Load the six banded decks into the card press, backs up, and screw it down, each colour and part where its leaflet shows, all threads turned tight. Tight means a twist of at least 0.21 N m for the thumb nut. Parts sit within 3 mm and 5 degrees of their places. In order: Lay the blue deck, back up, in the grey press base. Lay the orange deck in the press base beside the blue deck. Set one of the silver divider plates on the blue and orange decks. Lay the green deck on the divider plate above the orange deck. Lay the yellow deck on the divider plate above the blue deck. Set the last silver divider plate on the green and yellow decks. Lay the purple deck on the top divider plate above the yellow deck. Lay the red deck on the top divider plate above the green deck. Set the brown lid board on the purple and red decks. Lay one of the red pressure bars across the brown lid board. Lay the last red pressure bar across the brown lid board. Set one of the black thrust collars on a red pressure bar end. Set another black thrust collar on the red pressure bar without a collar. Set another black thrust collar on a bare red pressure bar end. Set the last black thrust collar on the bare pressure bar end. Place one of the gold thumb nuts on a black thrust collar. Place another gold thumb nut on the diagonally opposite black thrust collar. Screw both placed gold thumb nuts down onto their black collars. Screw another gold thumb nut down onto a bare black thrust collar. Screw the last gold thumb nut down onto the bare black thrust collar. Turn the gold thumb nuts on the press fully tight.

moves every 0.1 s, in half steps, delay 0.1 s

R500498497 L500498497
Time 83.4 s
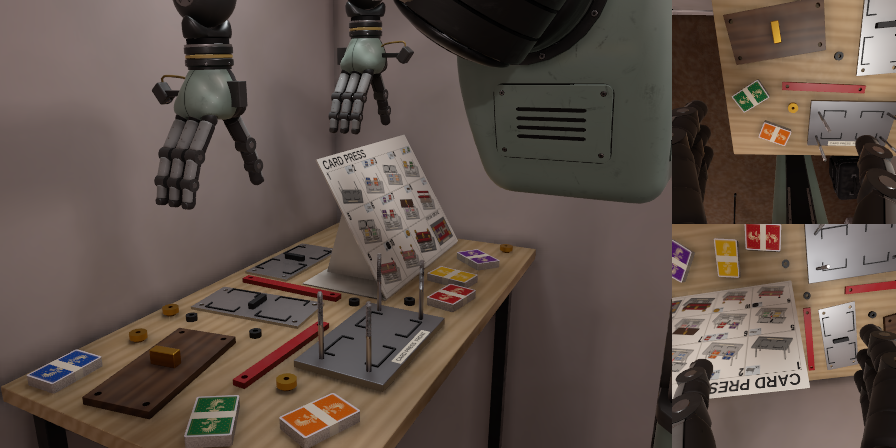C515 R512526527500600500446500416126t500425645i523574647m500574647r477574647e585434530 L461538440501600500554499584126t500576645i523426647m500426647r477426647e453440369

R502498499
R506498500
R508496503501502502500
R511494509501506502500 L503500497
R515492514501508502500
R518492518501508502500e516494497
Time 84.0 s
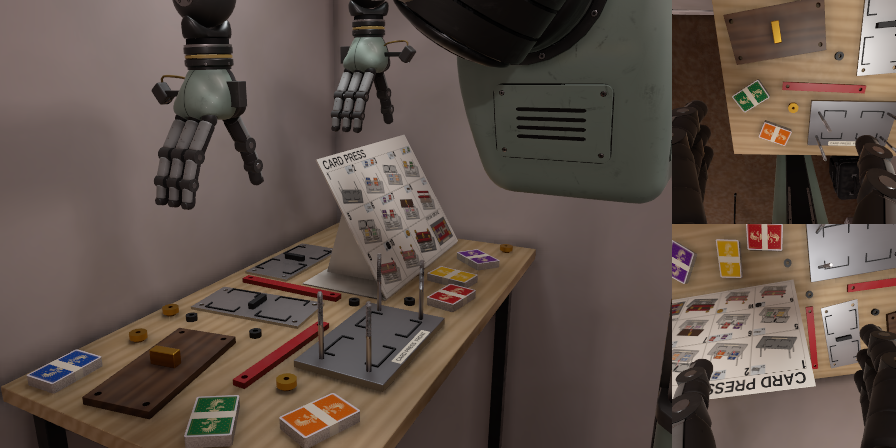C515 R514525529499600501443500418126t500425645i523574647m500574647r477574647e588434531 L461538440501600500554499584126t500576645i523426647m500426647r477426647e453440369

R522492523503508503500e519492494
R527490525503510503500e526494496
R532490528503514503500e530498498
R535490531503514503500e533500498
R537490531501514504500e537502497
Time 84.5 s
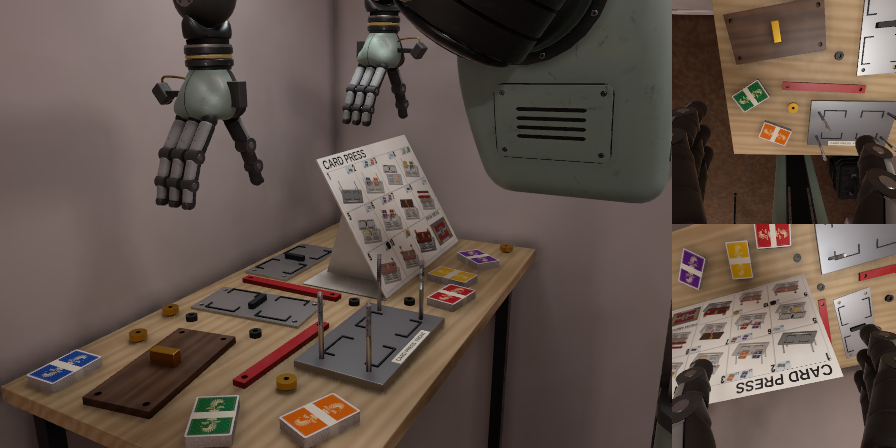C515 R521523538496600503434500424126t500425645i523574647m500574647r477574647e597433530 L461538440501600500554499584126t500576645i523426647m500426647r477426647e453440369

R540492529501516504500e543504498
R543494529501518504500e546506498
R546496529500518506500e547508496
R548500525497518505500e550512497
R548504522495520507500e550516497
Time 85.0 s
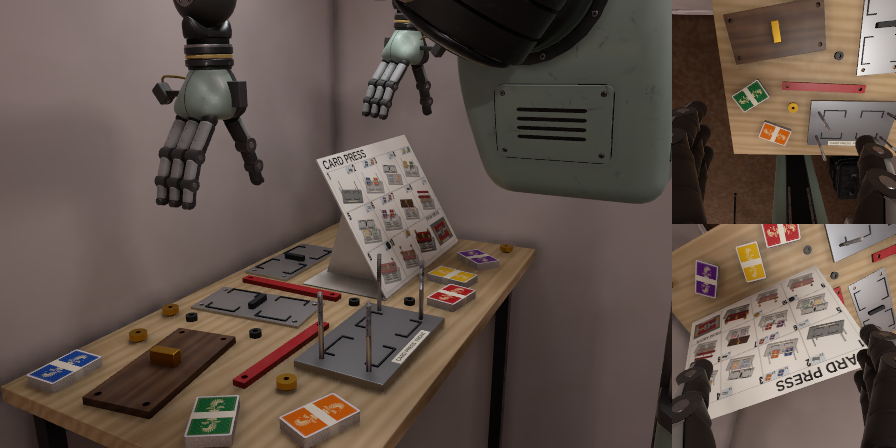C515 R533522546491600502423495436126t500425645i523574647m500574647r477574647e612436529 L461538440501600500554499584126t500576645i523426647m500426647r477426647e453440369

R547508518495520507500e551522498
R544512512495518507500e550528499 L500498497
R541516507494518508500e548532498
R535522501491516508500e547536499
R530526495489514509500e543540500
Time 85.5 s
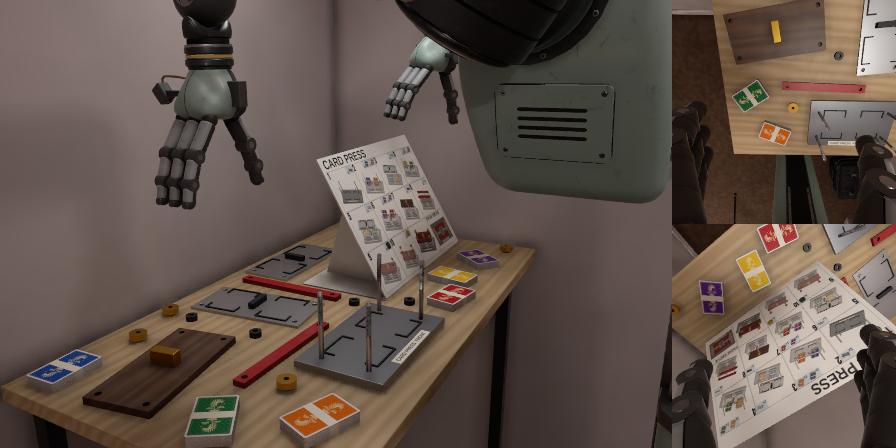C515 R545527550482598497413483453126t500425645i523574647m500574647r477574647e627445529 L461538440501600500554499584126t500576645i523426647m500426647r477426647e453440369

R525532489488514510500e541546502
R518534484487512509500e532548504
R507536478487510509500
R498538470485508510500e522558507
R491538465485504510500e516562510
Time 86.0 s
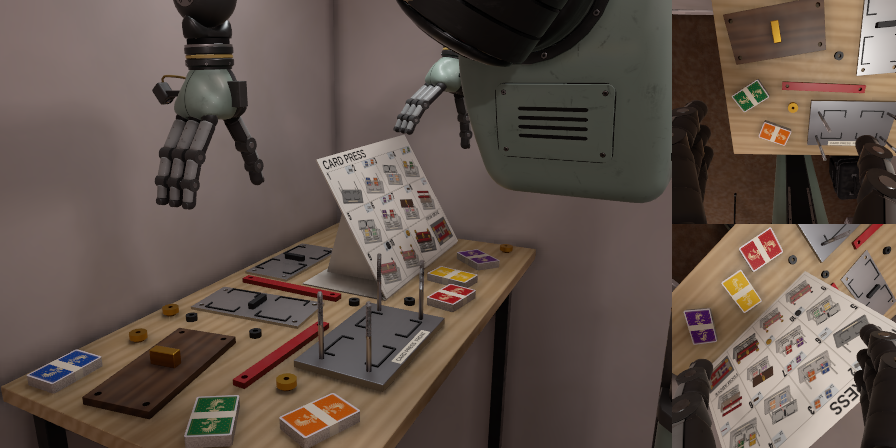C515 R547538545472595486412469465126t500425645i523574647m500574647r477574647e637460530 L461538440501600500554499584126t500576645i523426647m500426647r477426647e453440369

R483538459485502510500e503566513
R475538453484500509500e496568517
R468534448485496507500e490566519
R462530443488494508500e483562520
R458526439488492508500e473558521
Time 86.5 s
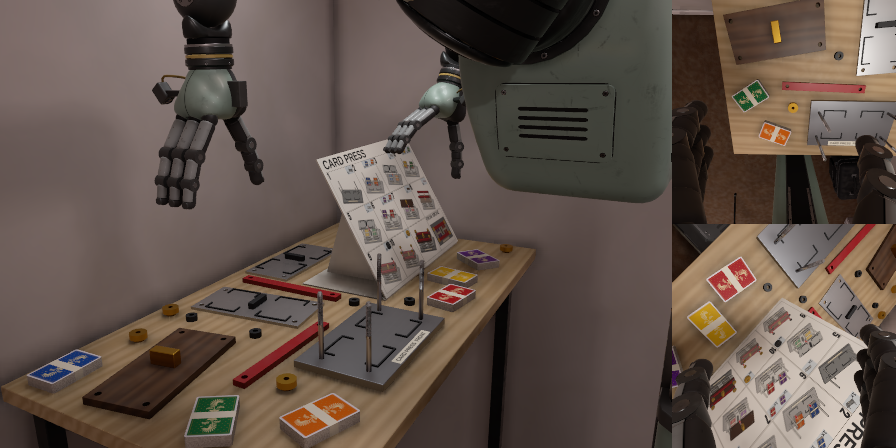C515 R540547533466590473415458468126t500425645i523574647m500574647r477574647e636477533 L461538440501600500554500584126t500576645i523426647m500426647r477426647e453440369

R454520437488490508500
R454518434490488506500
R454514434493486504500e451540523 Le501500504
R454510434494482502500e444532524
R453506430496480501500e436522526
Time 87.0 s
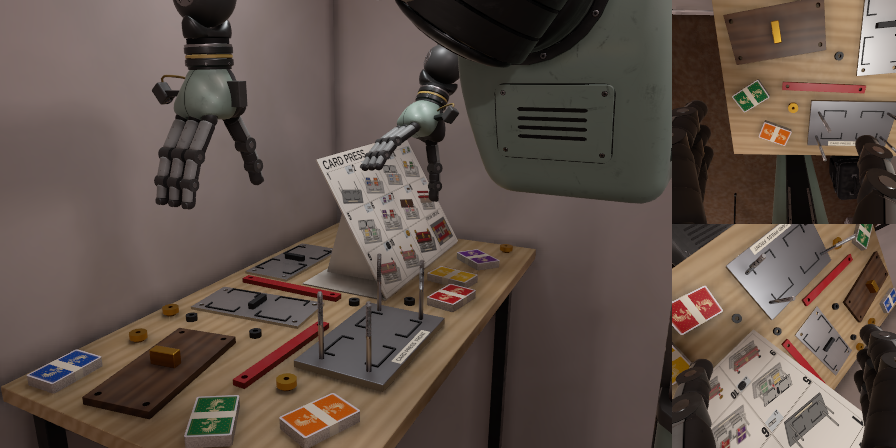C515 R527552516466585461421451462126t500425645i523574647m500574647r477574647e625488539 L461538440501600500554500584126t500576645i523426647m500426647r477426647e453440369

R460506432498482501500e439512524
R466502439501482502500e440508520
R472502443504480499500e438500517
R476500447506480498500e436488515
R481500453507482496500e436480515
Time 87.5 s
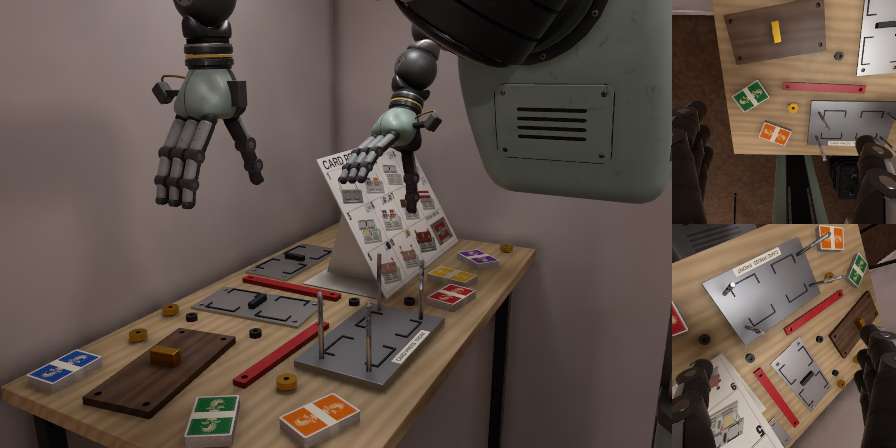C515 R517553499474586457430453447126t500425645i523574647m500574647r477574647e608488544 L461538440501600500554500584126t500576645i523426647m500426647r477426647e453440369

R487500461509484495500e440480512
R490500467512484495500e441472508
R495502473513484497500e449466505
R499500480515484495500e450464503
R502500487516486494500e453458501
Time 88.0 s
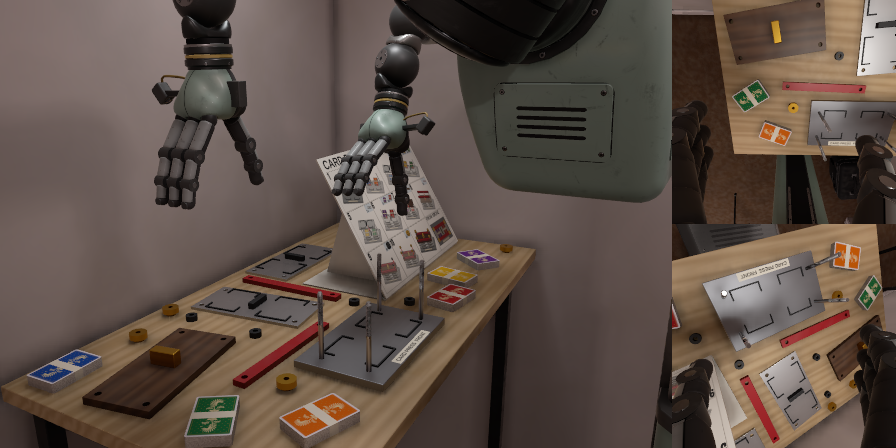C515 R515554491486592465438464431126t500425645i523574647m500574647r477574647e594480546 L461538440501600500554500584126t500576645i523426647m500426647r477426647e453440370

R503500495516488494500e454458495
R506498500516490494500e461456494
R507500505518492493500e465456496
R508500509519494494500e467458492
R510496512517494496500e471458488
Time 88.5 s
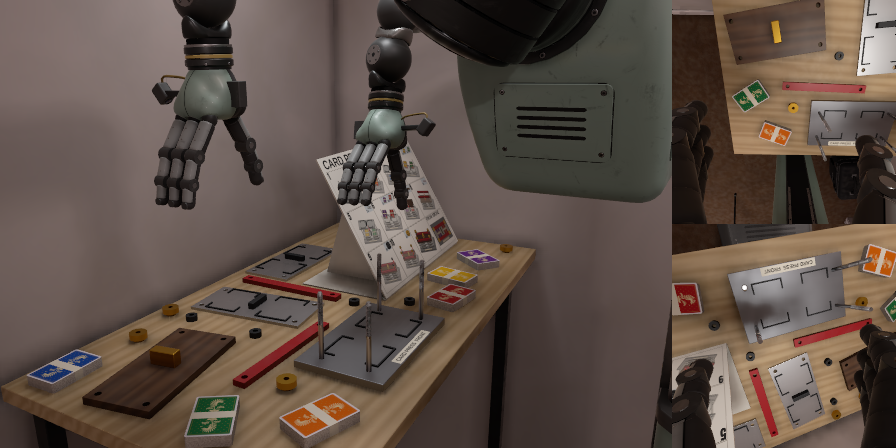C515 R517555493493598479442479421126t500425645i523574647m500574647r477574647e584468544 L461538440501600500554500584126t500576645i523426647m500426647r477426647e453440370

R510494515515494495500e475460487
R509496516515496495500e480460489
R510496518515498495500e481460487
R510494518515498495500e482466489
R509494516513498497500e485472489
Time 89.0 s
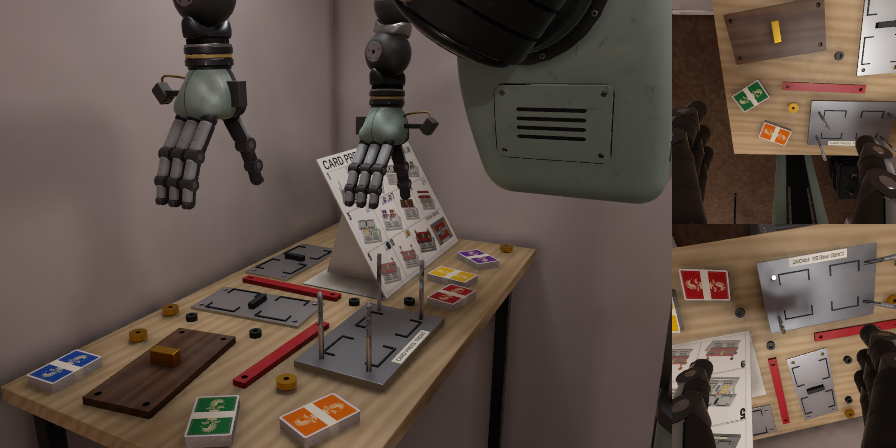C515 R519554498498600491444491417126t500425645i523574647m500574647r477574647e580457541 L461538440501600500554500584126t500576645i523426647m500426647r477426647e453440369

R507494515510498497500e489474491
R506494513509498498500e489478491
R506494510509500498500e491482492
R507496508e493484492
R504496505504500499500e493490495
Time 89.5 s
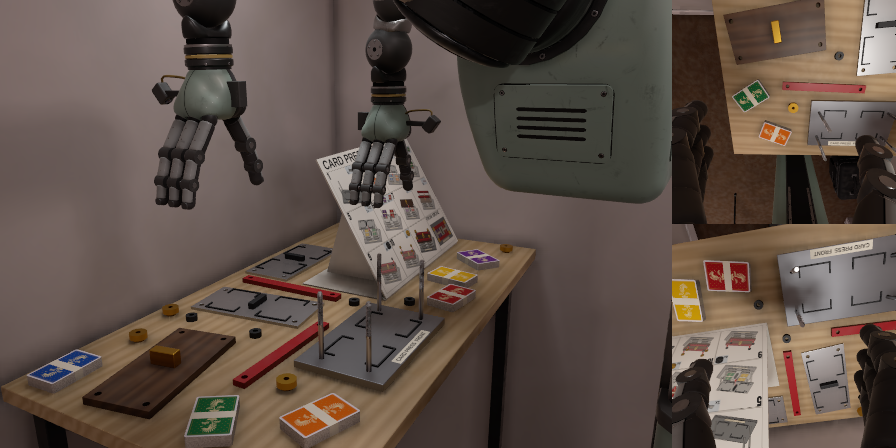C515 R521553502500600499445499417126t500425645i523574647m500574647r477574647e579451539 L461538440501600500554500584126t500576645i523426647m500426647r477426647e453440369

hold
R502498499
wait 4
R502496496
hold
hold
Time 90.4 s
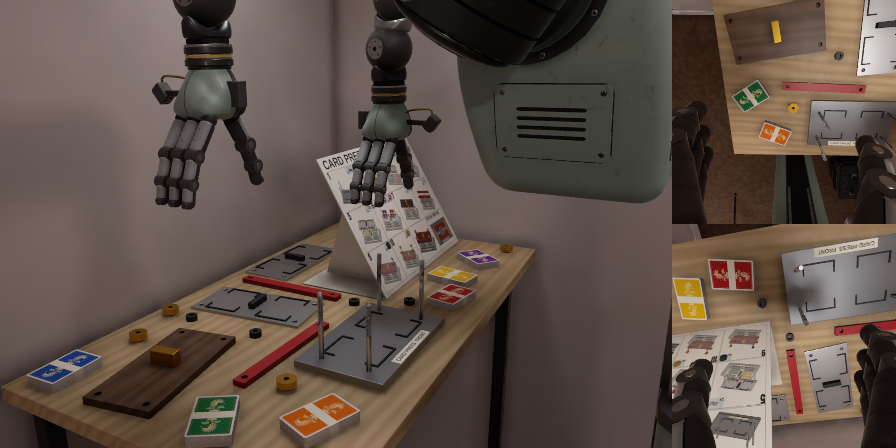C515 R521552503500600500445500417126t500425645i523574647m500574647r477574647e578451538 L461538440501600500554499584126t500576645i523426647m500426647r477426647e453440369

R503498497
hold
hold
R500490497e496492498 L502490499e498494501
R500474497e496476498 L502474499e498478501
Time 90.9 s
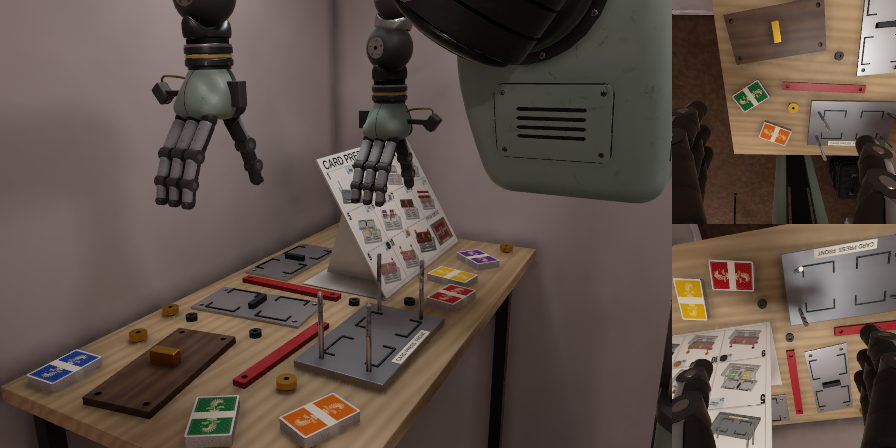C515 R521551503500600500445500417126t500425645i523574647m500574647r477574647e578450538 L461537440501600500554499584126t500576645i523426647m500426647r477426647e453439369

R502460499e497464500 L502460496e498464501
R503450497e499456498 L502450496e501456502
R503448497e499456498 L503448497e501456502
R500452497e497458500 L502452499e500458503
R500458497e494458500 L500458497e500460503
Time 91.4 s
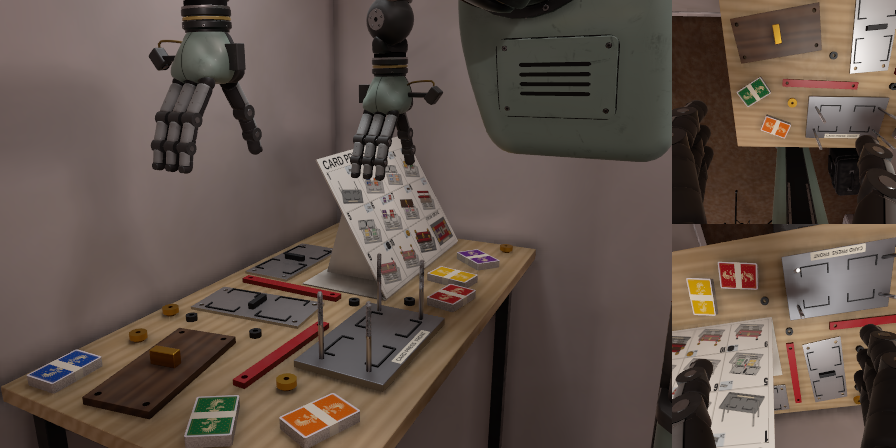C515 R521539502500600500445500417126t500425645i523574647m500574647r477574647e579438538 L461524440501600500554499584126t500576645i523426647m500426647r477426647e454428369

R502462499e494460500 L500462497e500462503
R502460499e497462500 L502462499e498462504
R500466497e493464501 L503468497e497466505
R502482496e493478501 L503482497e497480505
R502494499
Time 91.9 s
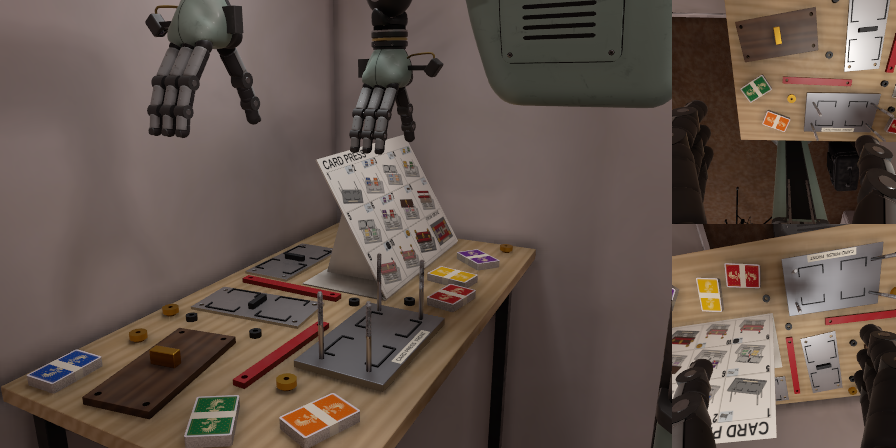C515 R521530502500600500445500417126t500425645i523574647m500574647r477574647e578429538 L461516440501600500554500584126t500576645i523426647m500426647r477426647e453418369

hold
L500498497
hold
hold
B503496501
B511487505
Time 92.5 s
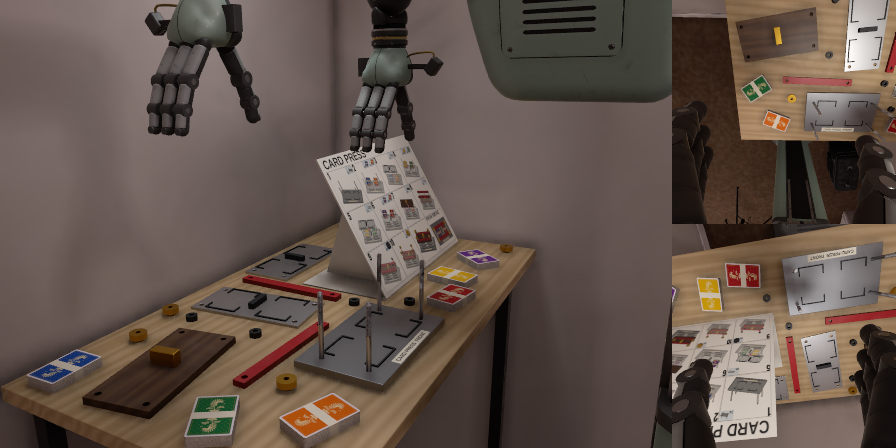C515 R521530503500600500445500417126t500425645i523574647m500574647r477574647e578429539 L461516440501600500554499584126t500576645i523426647m500426647r477426647e453418370

B521475509
B529466512
B534460514
B536457516
B535458516
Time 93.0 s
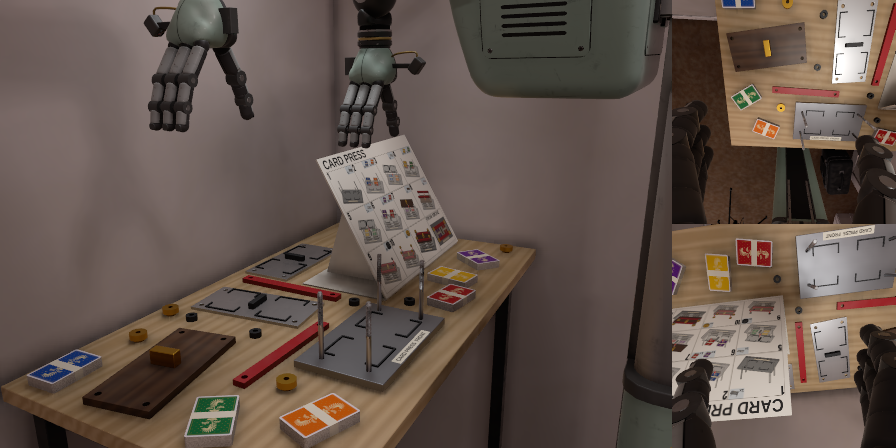C515 R512531526500600500449500414126t500425645i523574647m500574647r477574647e568429563 L455516460501600500550500587126t500576645i523426647m500426647r477426647e451418389

B532462514
B525471510
B516481507
hold
hold
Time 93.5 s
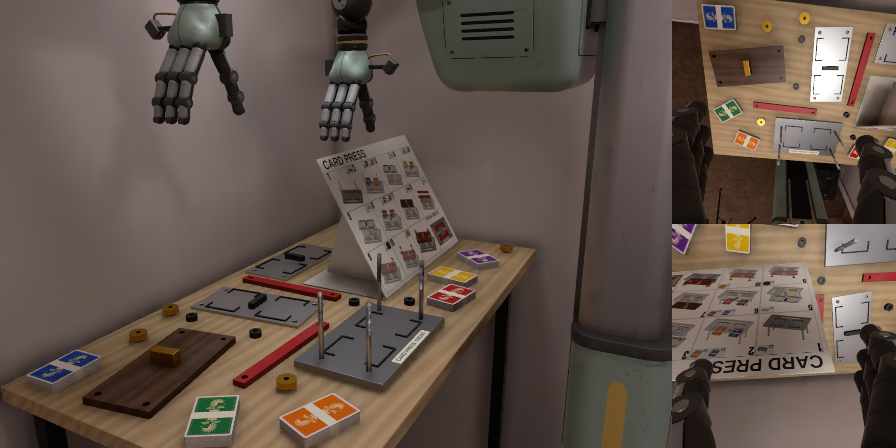C515 R505531541500600499452500412126t500425645i523574647m500574647r477574647e560429580 L450516474501600500547500589126t500576645i523426647m500426647r477426647e449418401

hold
hold
hold
hold
hold
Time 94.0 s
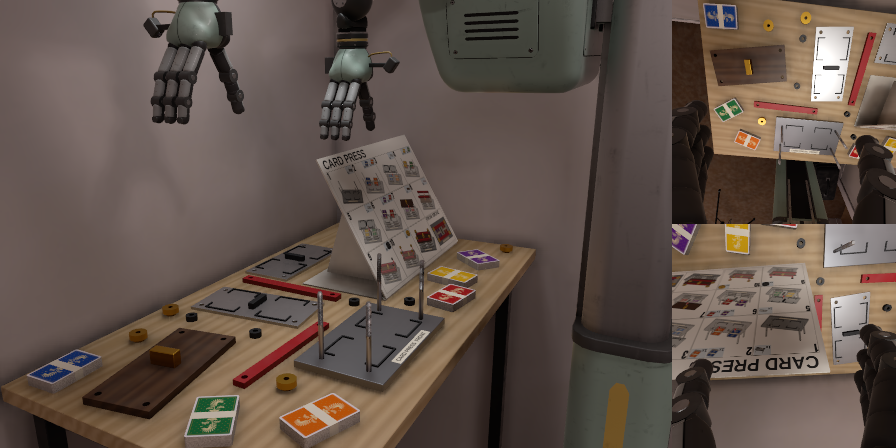C515 R506530539500600500452500412126t500425645i523574647m500574647r477574647e560429580 L451516472501600500547499588126t500576645i523426647m500426647r477426647e449418401

hold
hold
hold
R489498502t500501500i500499500m500499500r500499500 L485520489500474500500t500498500i500502500m500502500r500502500
R472500511t500505500i500495500m500495500r500495500 L467542483500448500500t500495500i500505500m500505500r500505500
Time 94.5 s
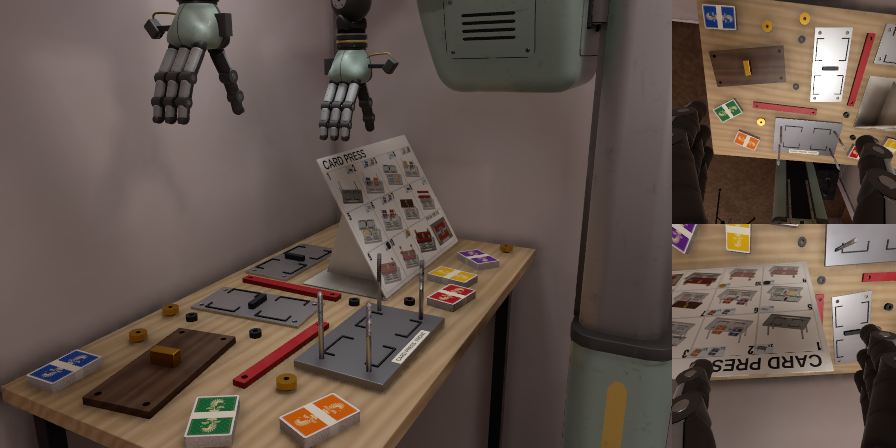C515 R506530540500600500452500412126t500425645i523574647m500574647r477574647e559429580 L451516472501600500544499590126t500576645i523426647m500426647r477426647e449420401

R464500513t500508500i500492500m500492500r500492500 L457554481500436500500t500492500i500508500m500508500r500508500
R464498513t500510500i500490500m500490500r500490500 L453558479500432500500t500490500i500510500m500510500r500510500
R462498514t500510500i500489500m500489500r500489500 L456558477501430502500t500492500i500504500m500504500r500504500
R459498520t500508500i500489500m500489500r500489500 L458558476501428502500t500494502i500503501m500503501r500503501
R457498524t500507499i500489499m500489499r500489499e468498488 L459556477501430502500t500503500i500500499m500500499r500500499e485542489
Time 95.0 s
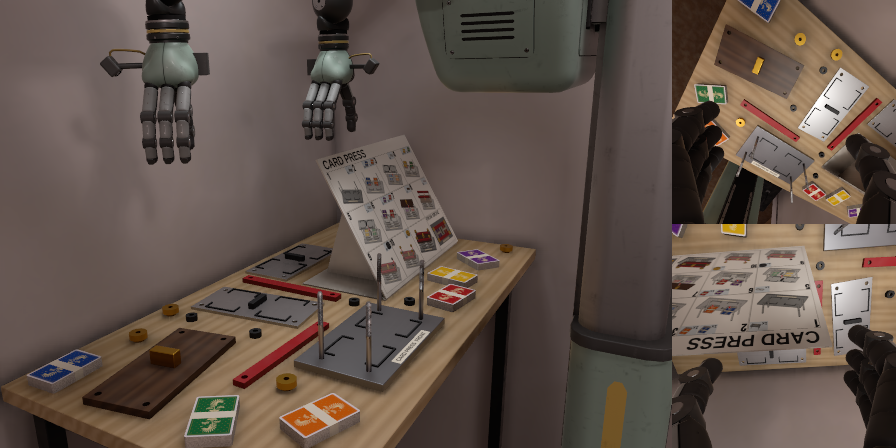C515 R495530545500600500452500412106t500436646i523561647m500561647r477561647e553429578 L438532467501600500482500598110t500565645i523436647m500436647r477436647e443433397

R456500525t500506499i500489499m500489499r500489499e468496488 L458558478501430502500t500501500i500504500m500504500r500504500e488542492
R457502529t500506500i500489500m500489500r500489500 L455558478500428500500t500498498e487548490
R459508532t500507499i500489500m500489500r500489500 L455558478500428500500t500496499i500503500m500503500r500503500e488550492
R464514531t500508499i500489500m500489500r500489500 L456556480501430502500t500496499e490546495
R469518529t500510500i500488500m500488500r500488500 L458556478501430502500t500491502i500505501m500505501r500505501e492546497
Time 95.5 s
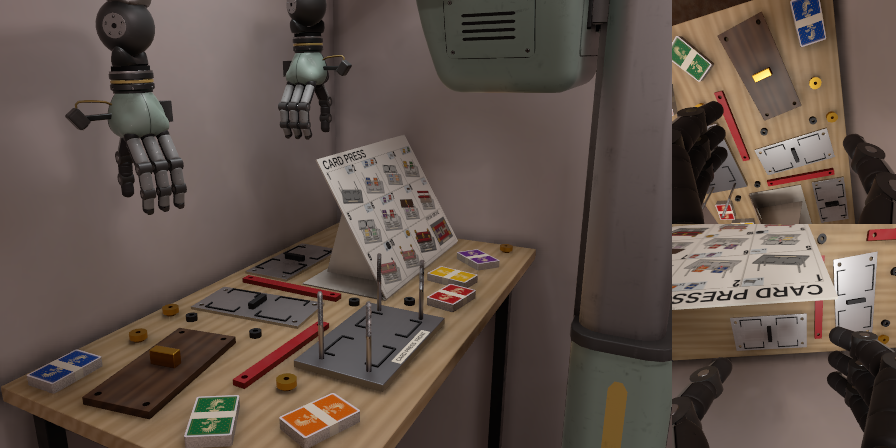C515 R482532553500600500452500412081t500445645i523544647m500544647r477544647e546430576 L426549461501600500423500564105t500563645i523440647m500440647r477440647e440445395

R475528527t500510500i500488500m500488500r500488500 L458558478500428500500t500501500i500501500m500501500r500501500e493548504
R483540523t500510500i500488500m500488500r500488500e480536504 L458558478500428500500t500499500i500501500m500501500r500501500
R486546520t500510500i500494500m500494500r500494500e480548507 L456558480501430502500t500492500i500504500m500504500r500504500
R489548520t500510500i500495500m500495500r500495500 L456558480501430502500t500501499i500499499m500499499r500499499
R489548518t500511500i500496500m500496500r500496500 L456556480500430500500
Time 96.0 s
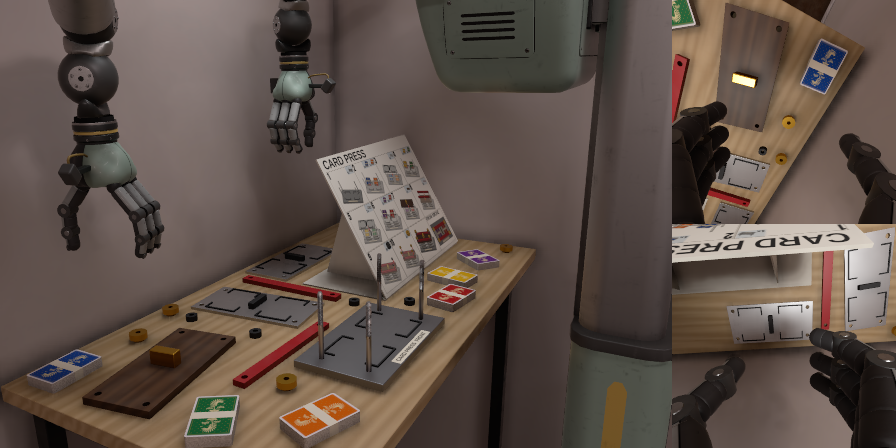C515 R476542560500600500452500412054t500458645i523530647m500530647r477530647e541439576 L413566455500600501400500501096t500558646i523444647m500444647r477444647e438458394

R492548515t500512500e483542502 L458558478500428500500
R493550514t500503500e484550503 L458558478500428500500i500498500m500498500r500498500
R495550512t500511498i500493499m500493499r500493499 L458556478498430501500t500501500
R496552511t500502500i500499500m500499500r500499500 L456558480498428501500
R498554513t500502500 L456558480500430500500
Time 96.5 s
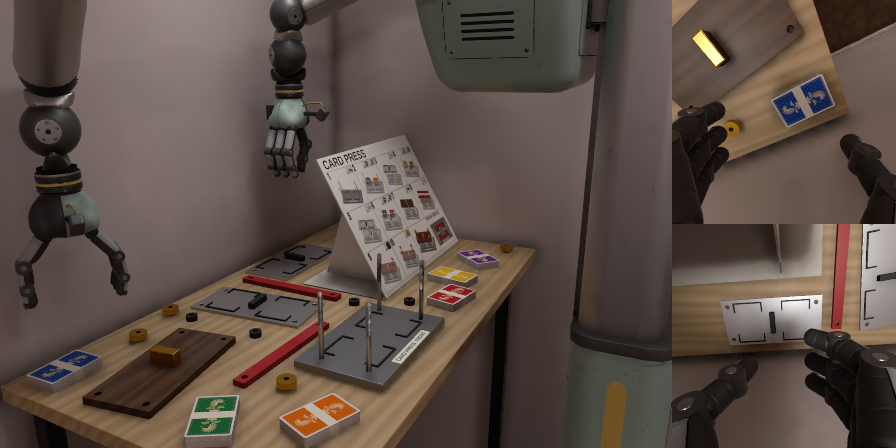C515 R473557564500600500452500412037t500470644i523524646m500524646r477524646e537449577 L401582449501600500423500437103t500561645i523440646m500440646r477441646e439473398

R496552511t500501501i500503501m500503501r500503501 L463548482501440502500
R496552511 L471538485500452503500
R496550511 L485520492501472502500
R498550513t500501500
R496550511 L503498497
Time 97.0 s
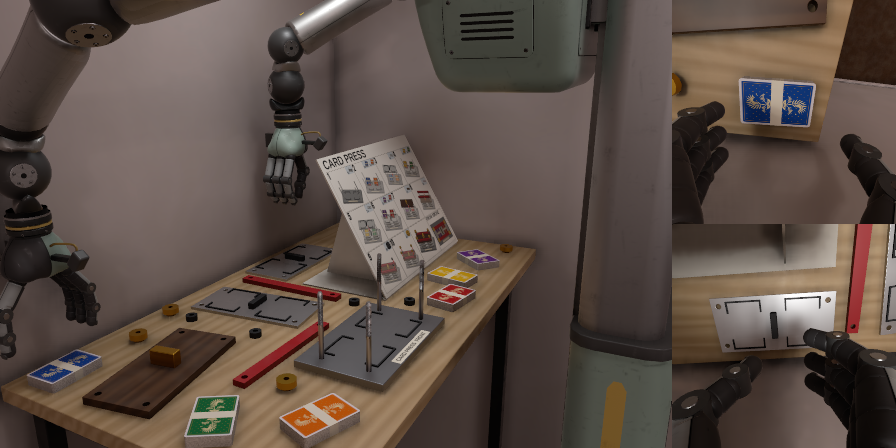C515 R472573568501600500452500412037t500472645i523526647m500526647r477526647e533459575 L392593445500600500457500410103t500561645i523440647m500440647r477440647e440481403

R498550510
R496550511
R496548511
R497540508e487540488
R500532506
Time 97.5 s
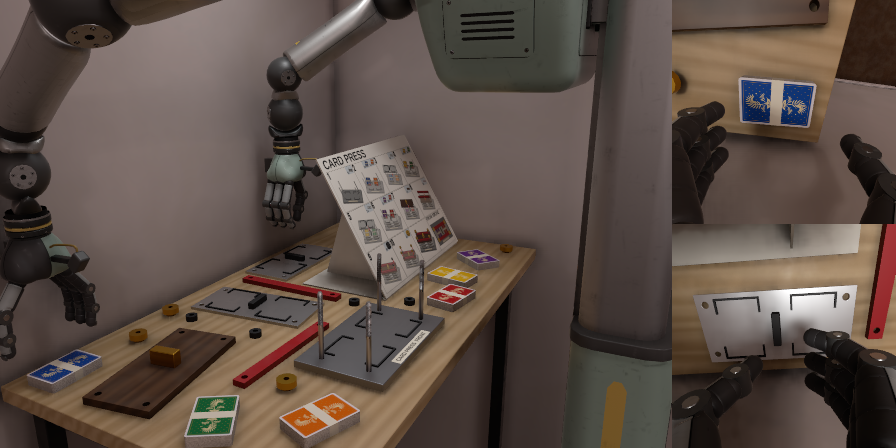C515 R470586571501600500452501412036t500472645i523526647m500526647r477526647e530469573 L392593445500600500456500410103t500561645i523440647m500440647r477440647e440481402

R500526506
R500522506
R501512502
R502502499
hold
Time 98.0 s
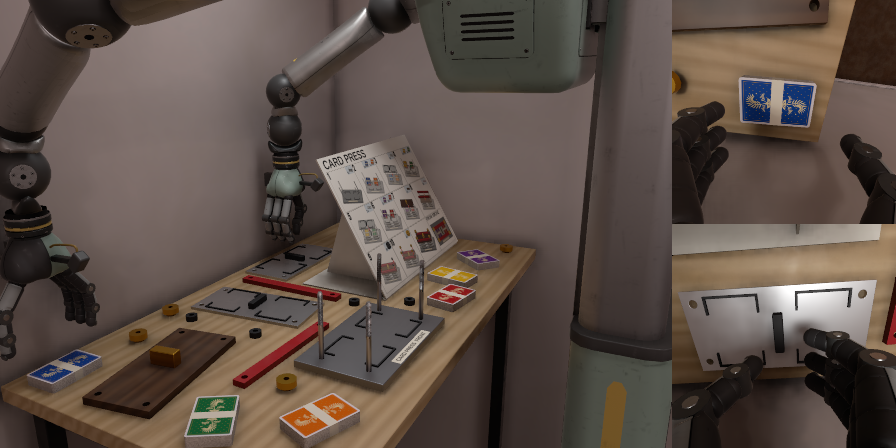C515 R470592573500600500452501412036t500472645i523526647m500526647r477526647e529473571 L393593445500600500456500410103t500561645i523440647m500440647r477440647e440481402

hold
hold
R503498500
L504496499
R503498500
R503498500 L504496499
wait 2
L516518500
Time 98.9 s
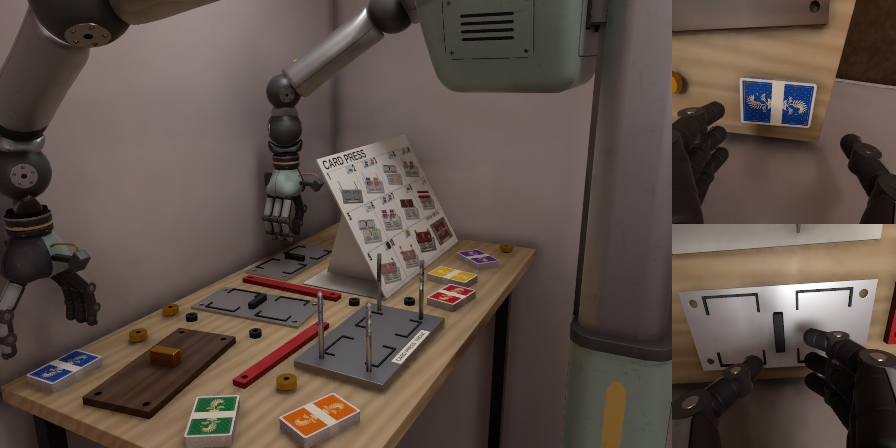C515 R470592573500600500452501412036t500472645i523526647m500526647r477526647e529473571 L393593445500600500456500410103t500561645i523440647m500440647r477440647e440481402

L525538502498500501500
L523550502
L514552501
L508542501500500500500
L506526500
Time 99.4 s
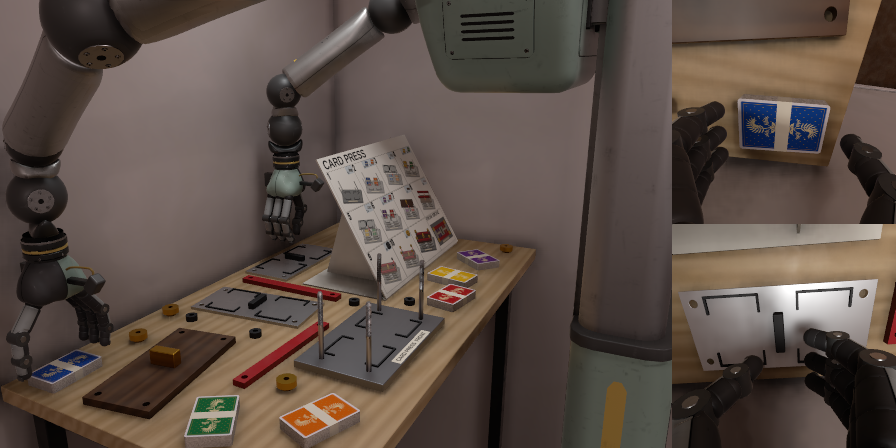C515 R470592573500600500452501412036t500472645i523526647m500526647r477526647e529473571 L397604446500600499456499410103t500561645i523440647m500440647r477440647e443489406

L503510497
hold
hold
L502498499t500497500i500502500m500502500r500502500
L500498500t500494500i500505500m500505500r500505500
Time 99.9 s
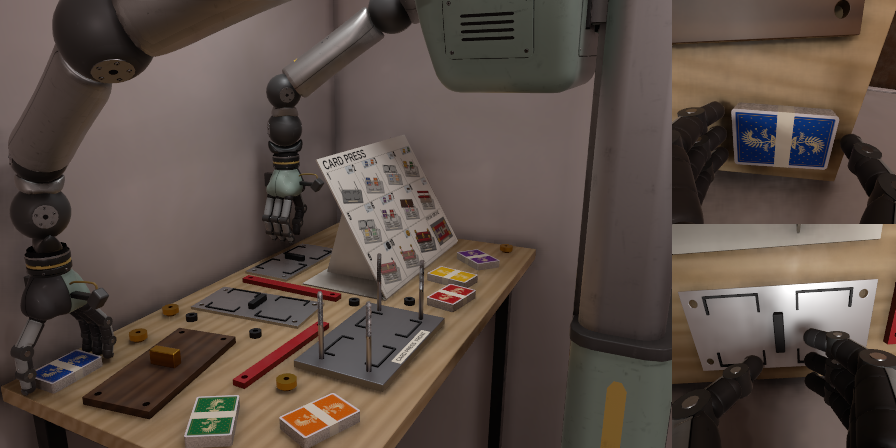C515 R470592573500600500452501412036t500472645i523526647m500526647r477526647e529473571 L397607446500600500456500410102t500561645i523441647m500441647r477441647e443490406

Lt500491500i500509500m500509500r500509500
L503498497t500490500i500510500m500510500r500510500
Lt500494501i500503501m500503501r500503501
Lt500504500i500501500m500501500r500501500
Lt500497501i500505500m500505500r500505500
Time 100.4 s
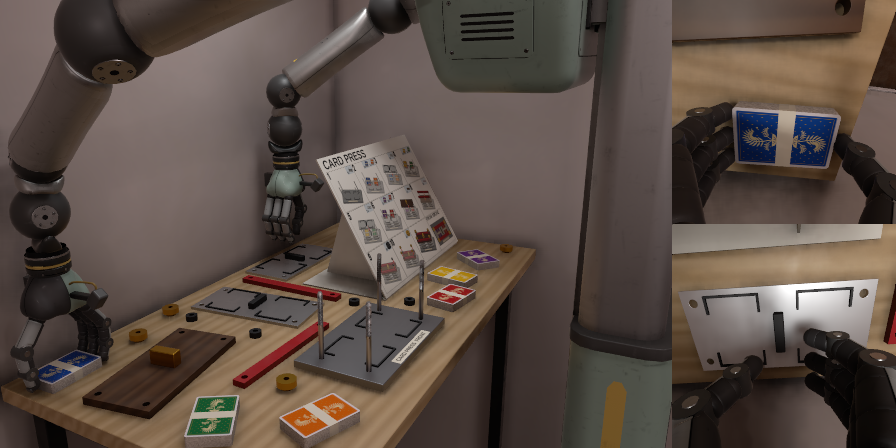C515 R470592573500600500452501412036t500472645i523526647m500526647r477526647e529473571 L397607446500600499456499410087t500553645i523448647m500448647r477448647e443490407

L504498499t500483500i500512500m500512500r500512500
Lt500468497i500519499m500519499r500519499
L504492499t500470497i500516499m500516499
L504470499500504500500t500471497i500516499m500517499
L507444505500508500500t500476498i500514499m500514499r500514499e487460490
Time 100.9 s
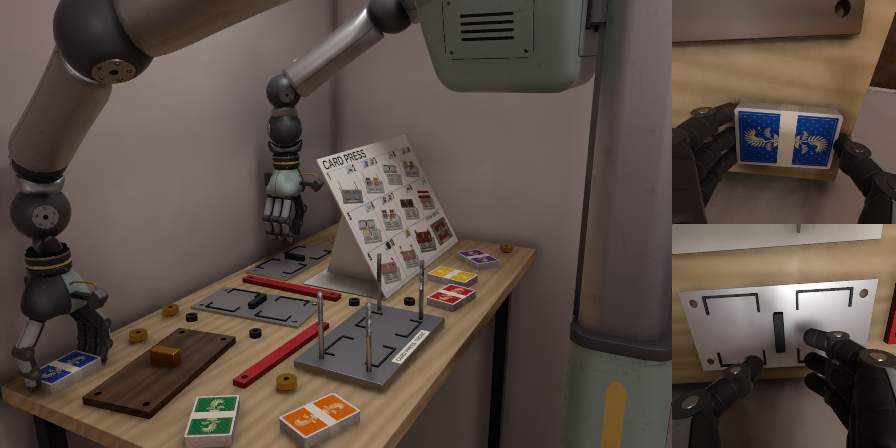C515 R470592573500600500452501412036t500472645i523526647m500526647r477526647e529473571 L397605446500600499455499411083t500553645i523452647m500452647r477452647e443488405

L521434527500518500500t500480499i500512500m500512500r500512500
L536438551500530500500t500484500i500510500m500510500r500510500
L554452559500536500500t500488500i500507500m500508500r500508500
L570466556500536500500t500490500i500506500m500506500r500506500
L584478546500536500500t500492500i500505500m500505500r500505500
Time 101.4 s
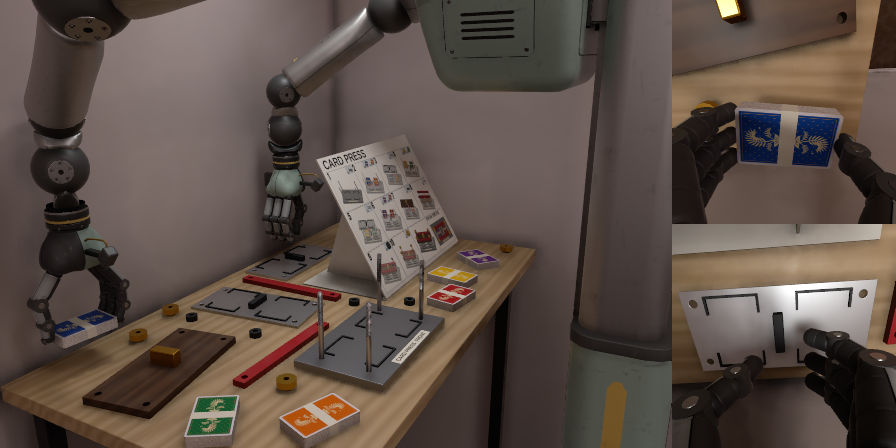C515 R470592573500600500452500412036t500472645i523526647m500526647r477526647e529473571 L408591459499600500433500426084t500554645i523452647m500452647r477452647e440478404

L591486532499536498500t500493500i500504500m500504500r500504500
L595490521499536498500
L598494516500536500500t500493501
L598498513500536500500i500503500m500503500e499494508
L597500512500536500500e500496516
